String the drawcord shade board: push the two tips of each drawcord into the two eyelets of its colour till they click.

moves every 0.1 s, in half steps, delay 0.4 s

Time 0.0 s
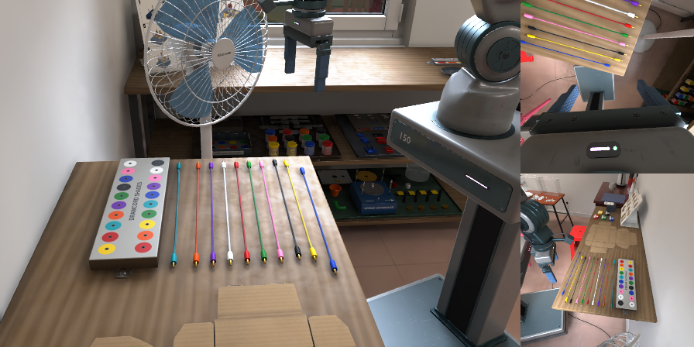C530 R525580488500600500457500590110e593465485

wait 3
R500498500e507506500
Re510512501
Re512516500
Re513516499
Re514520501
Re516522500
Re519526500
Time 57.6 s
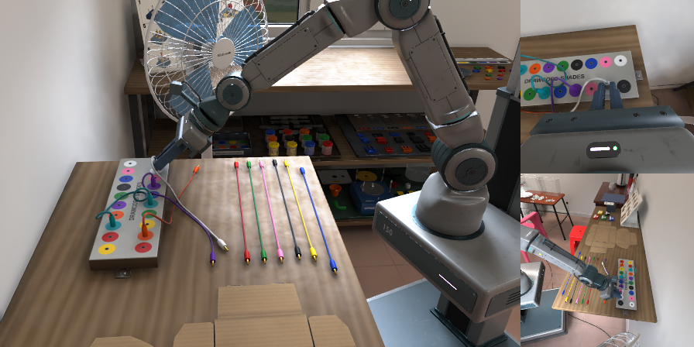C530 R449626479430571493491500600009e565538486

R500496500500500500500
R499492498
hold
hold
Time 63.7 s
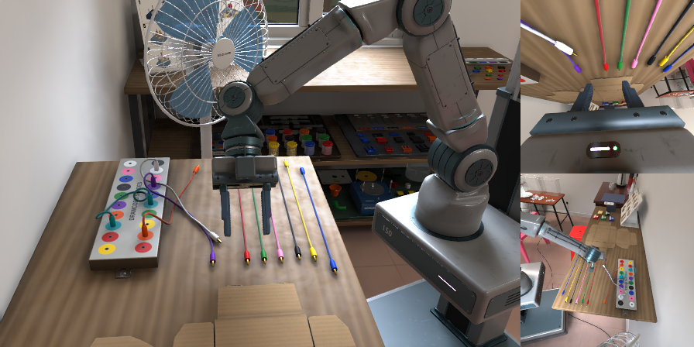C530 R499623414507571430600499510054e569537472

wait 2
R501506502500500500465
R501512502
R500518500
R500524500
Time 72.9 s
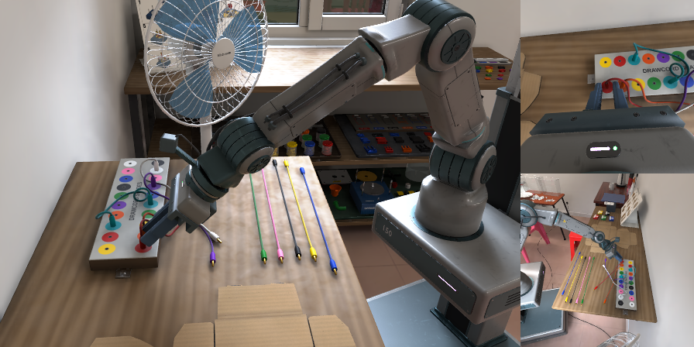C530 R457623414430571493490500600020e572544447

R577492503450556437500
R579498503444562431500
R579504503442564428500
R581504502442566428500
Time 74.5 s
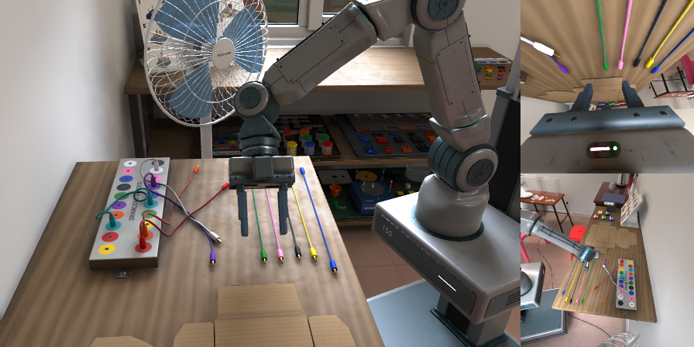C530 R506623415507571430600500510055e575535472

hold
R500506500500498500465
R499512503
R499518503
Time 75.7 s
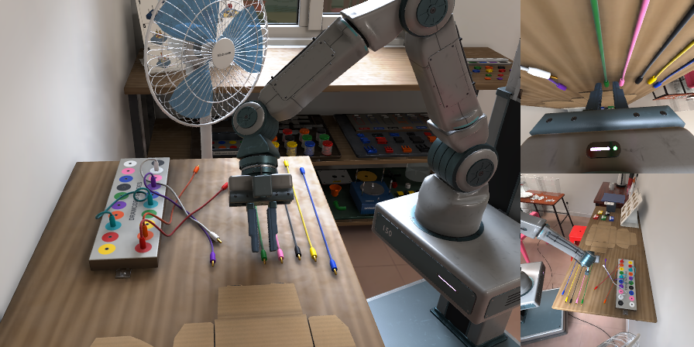C530 R506632415509571430599499512020e570537471

R500506500502500499480
hold
hold
hold
hold
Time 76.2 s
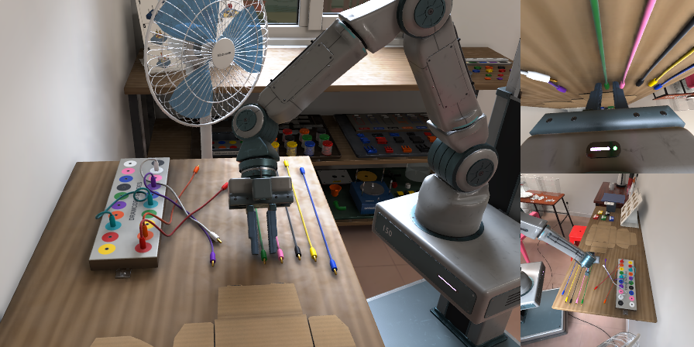C530 R506632415509571430599499512020e569538471

hold
hold
R501500502
R501494502
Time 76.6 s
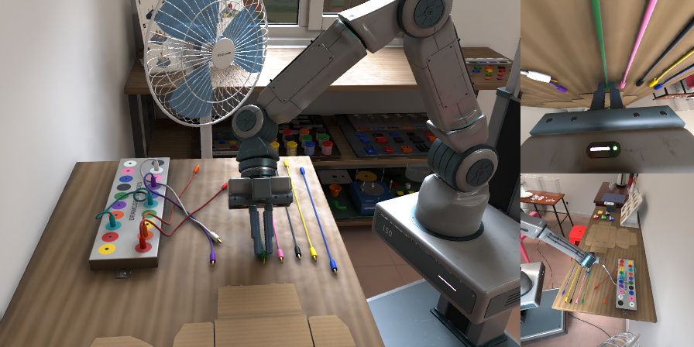C530 R506632415509571430599499512009e569538471

R495482503502498503500
R487470506506492510500
R470462512515482521500
R454458516527470533500
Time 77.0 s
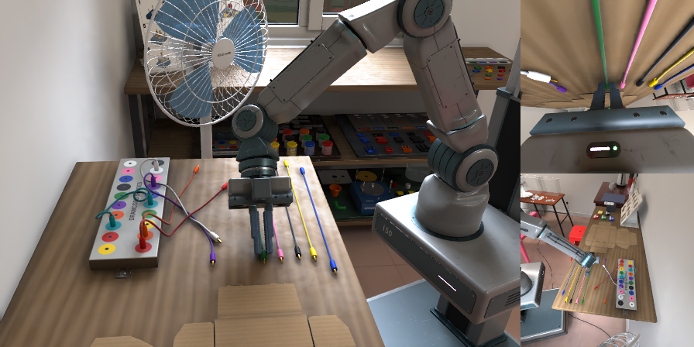C530 R506632415509571430599499512009e569538471

R436456525537458545500
R423456531543452556500
R414458536549446561500
R410460536551444565500
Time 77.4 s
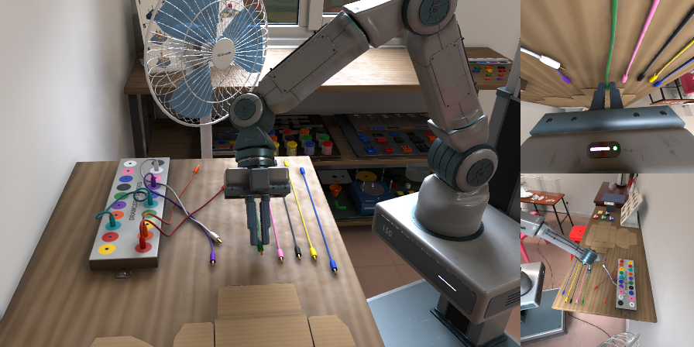C530 R503627417508575434598506518009e571536471

R408466537552442566500
R408472537552442566500
R411482538552442566500
R414492536550444563500
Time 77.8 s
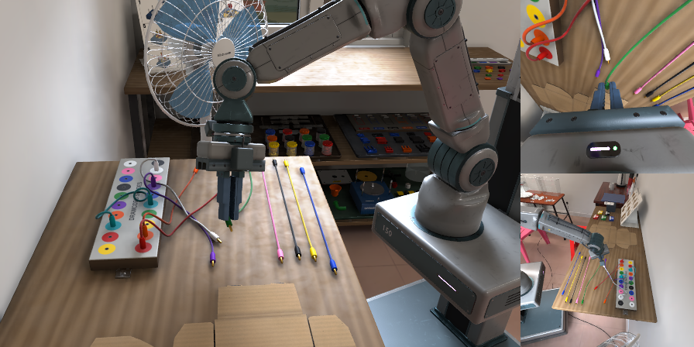C530 R488618423494592460579528554009e572537468

R422504534545448559500
R432512527540454550500
R450520521531464540500
R467526515521476527500
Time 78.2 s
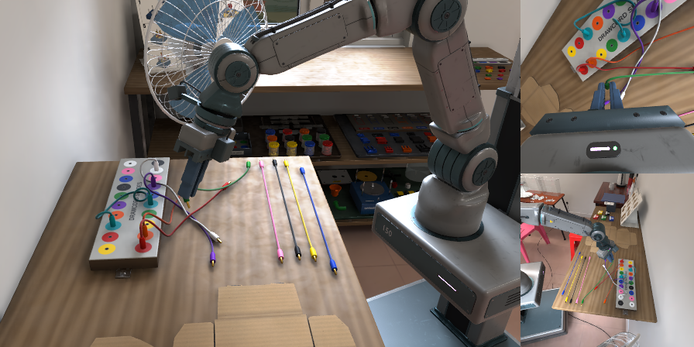C530 R469612431462591487534528590009e573537464

R485530509509488515500
R493528504
R498522501
R500516500
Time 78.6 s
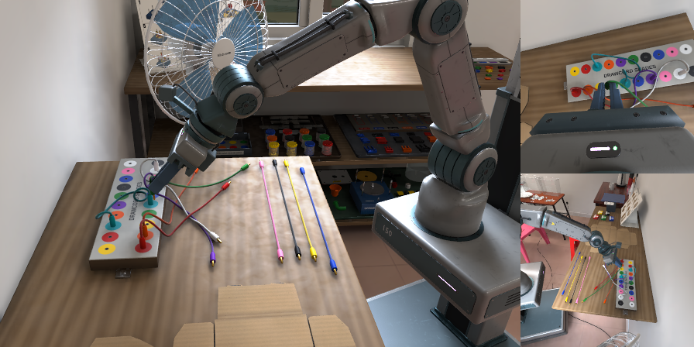C530 R455614437434575494496505600009e572538462

R501510502
R501506502
hold
hold
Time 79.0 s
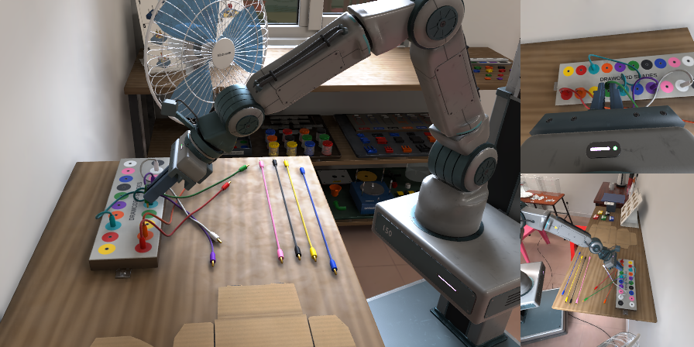C530 R452619438430571493490500600009e571539461

hold
hold
hold
hold
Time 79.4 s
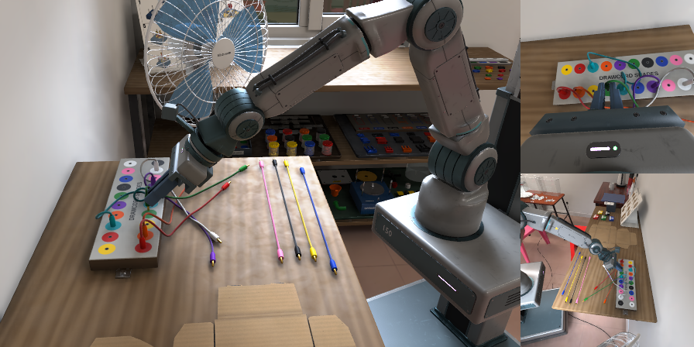C530 R453621438430571493490500600009e570539460

R500504500503500501500
R500506500
R499508498
R498508501
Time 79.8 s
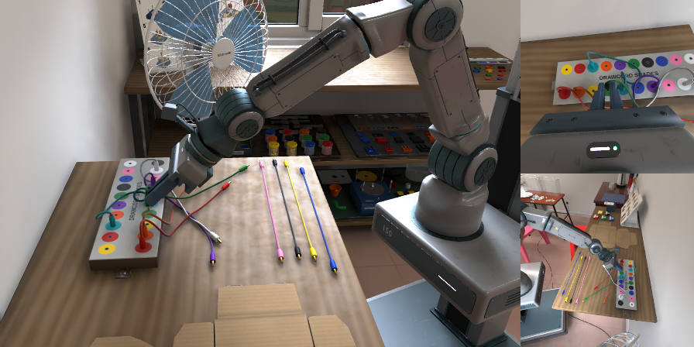C530 R453621438430571493491500600009e570539460

R500508500
R501510502
R501512502502500499500
R501514502
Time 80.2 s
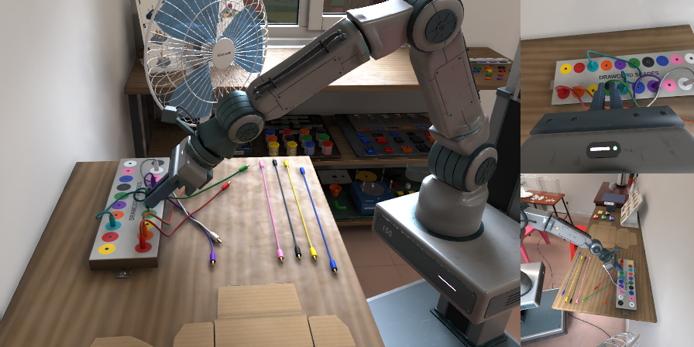C530 R453622438430571494490499600009e570540459

R501512502
hold
R500506500501500497500
R500506500
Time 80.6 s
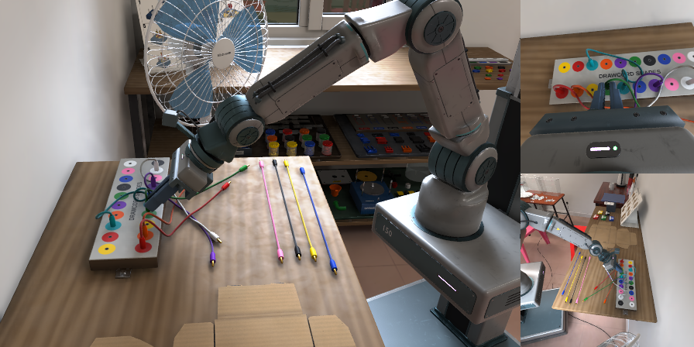C530 R453624438430571494490499600009e570540458

hold
hold
R500512500
R501518502501500497500
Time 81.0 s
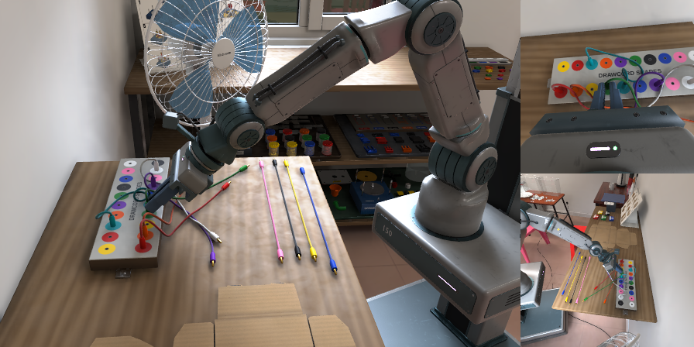C530 R453624438430571494490499600009e569541458

R501524502501500495500
R501526502
R500522500
R500524500
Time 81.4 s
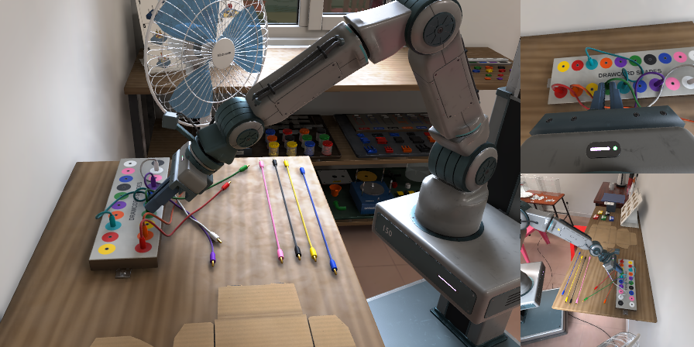C530 R453625438430571494490499600009e569541458

hold
R500522500
R500514500
R500506500501500497500
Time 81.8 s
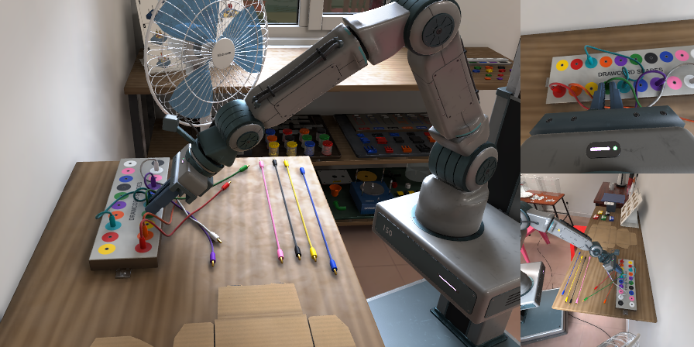C530 R453626438430571494490499600009e569541458

R500500500500500500500
R498498501
R498496501
hold
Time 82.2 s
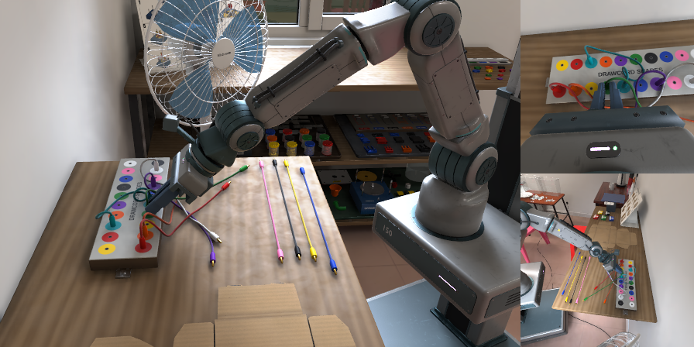C530 R453626438430571494490499600009e569541458

hold
R500496500501500502511
hold
hold
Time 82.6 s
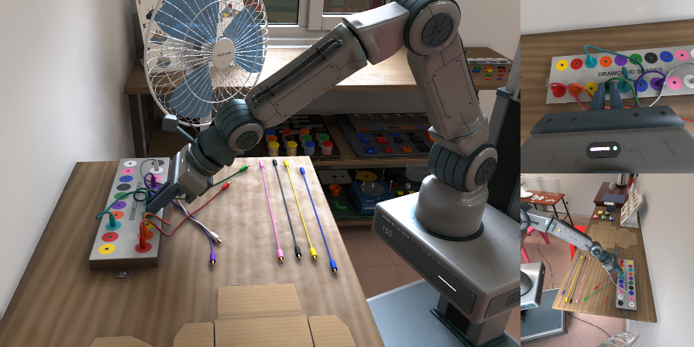C530 R453626438430571494490499600009e569541458

hold
R503498501
R507492500
R513484502
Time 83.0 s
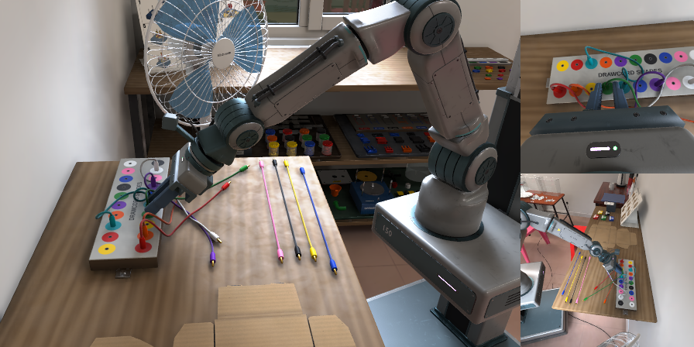C530 R453625438430571494490499600020e569541458

R520478502
R532472513506494494500
R544470530517484485500
R557472554533472473500
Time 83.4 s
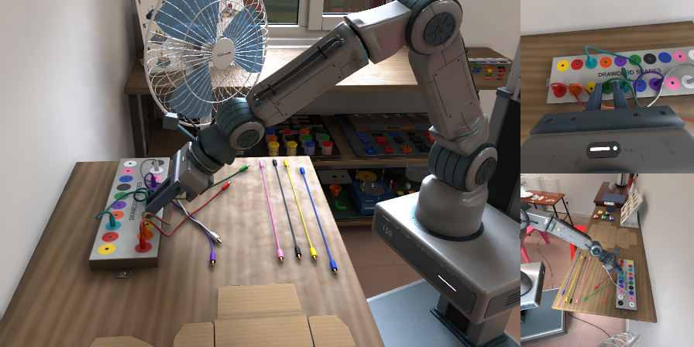C530 R453624438430571494490498600020e570540458

R571480574547458462500
R578488589558448453500
R582496600565440446500
R582502604570436441500
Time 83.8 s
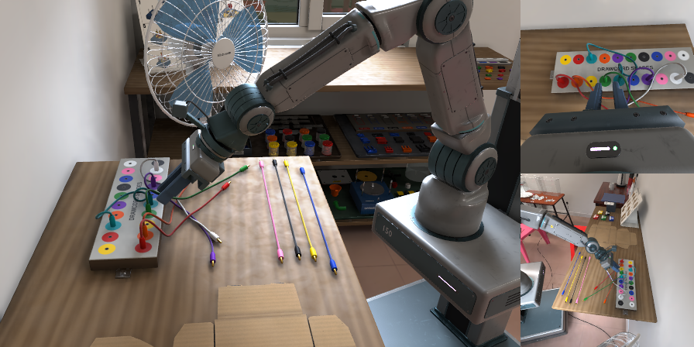C530 R459619441433574494485494599020e575536464

R586504609573436439500
R586506609573436439500
R583508606572436442500
R578512600567442445535
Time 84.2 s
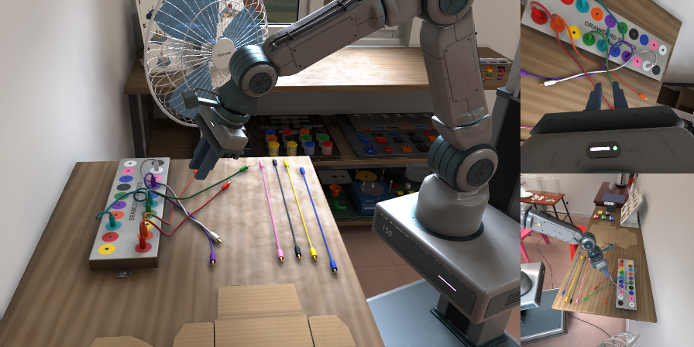C530 R475616458459591508447469579020e579533474

R571518590561448451500
R555522572549458461500
R538524547533472473500
R520522525518484484500
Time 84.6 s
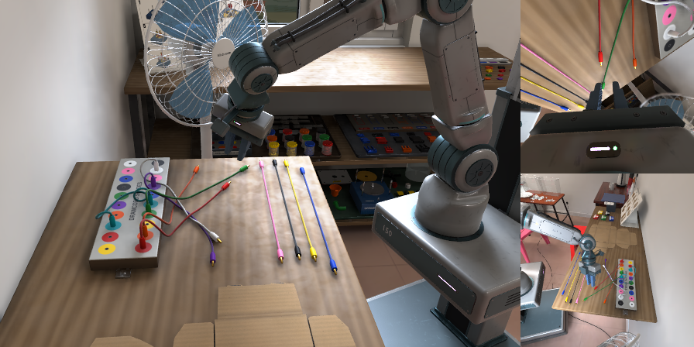C530 R493617480487590542408473529020e580532475

R508522509
R502518503
R500514500
R500508500
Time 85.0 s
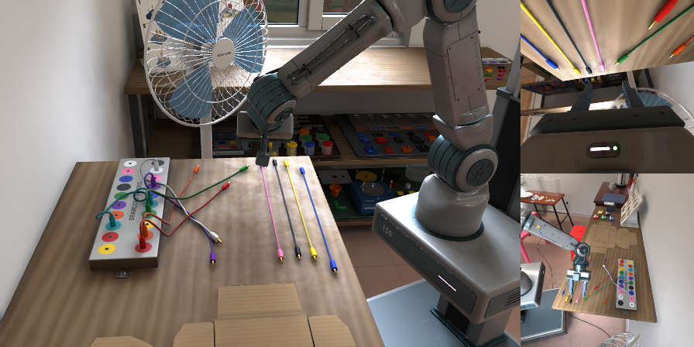C530 R505621494494573568400497493055e581532474

hold
hold
hold
R500506500500500500465
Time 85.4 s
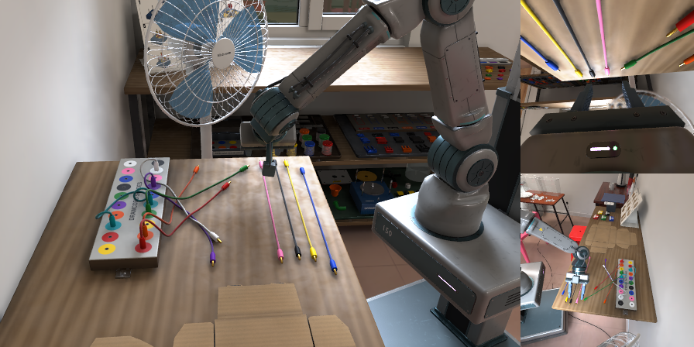C530 R506625496494571570400501490055e579533473

R497512499
R497518499
R497522499501502502500
R500524500
R500526500
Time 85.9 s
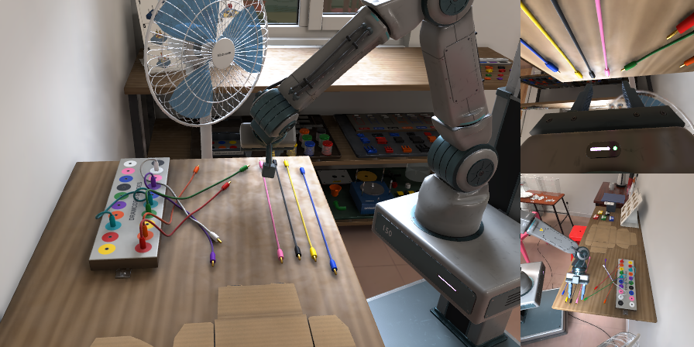C530 R506625496494571570400500491050e579533473

R500520500
R500514500
R500508500
hold
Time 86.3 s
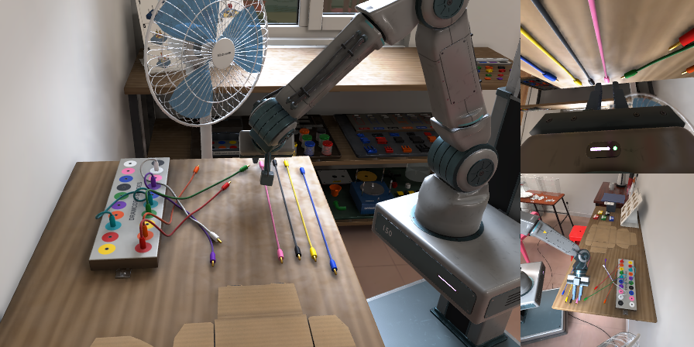C530 R505630496494571570400500491020e576534472

R500506500499500498481
hold
hold
hold
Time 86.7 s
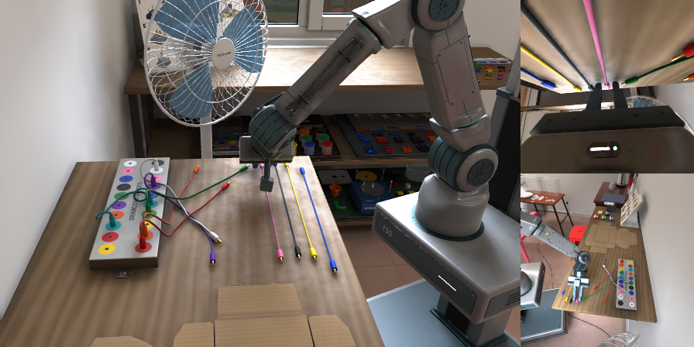C530 R505632496494571570400500491019e574535471

hold
hold
hold
hold
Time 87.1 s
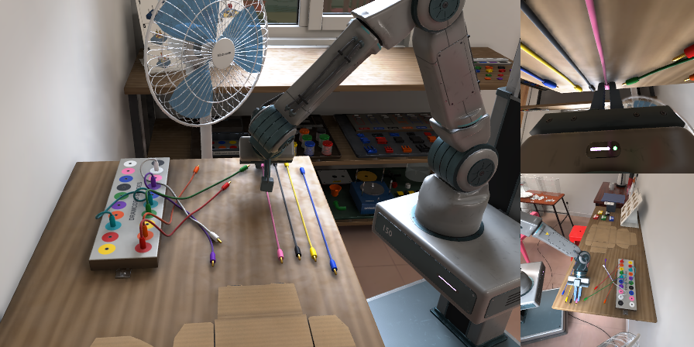C530 R505632496494571571400501492008e574535471

R498500501
R497494499498500501500
R495482499495504503500
R487470494491508508500
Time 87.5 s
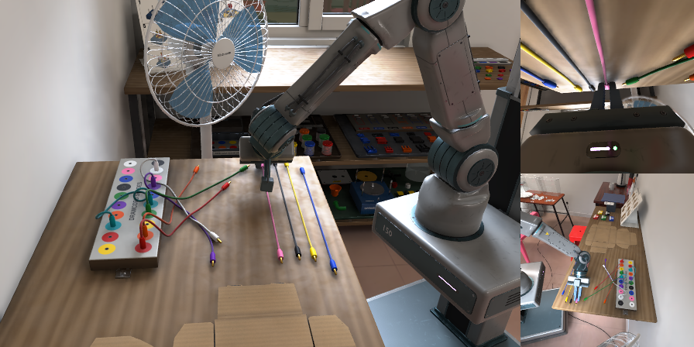C530 R505632496494571571400501492008e574535471

R468462487480518517500
R451458478469530526500
R433456471456542536500
R420456465445548545500
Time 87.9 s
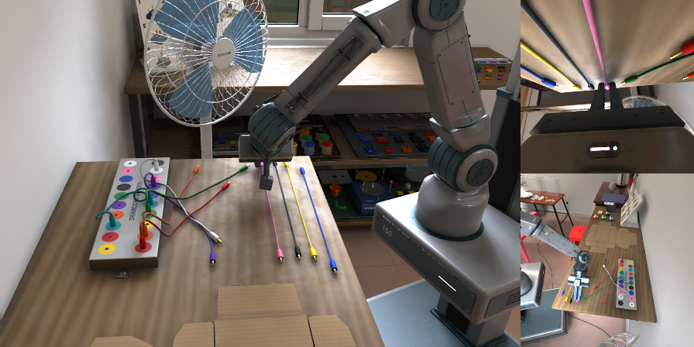C530 R505631495494572569400500492008e575534472

R411456461440554551500
R407458459436556553500
R406466457435558554500
R406472457435558554500
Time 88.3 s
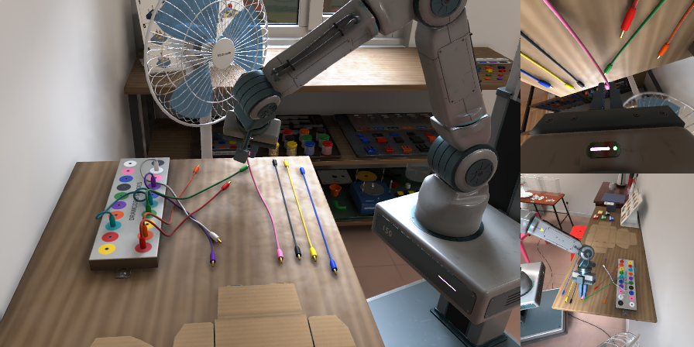C530 R495623491493583555403483514009e576534475

R407482456435558551500
R411494458437556550500
R419504463442552547500
R430512466449546543500
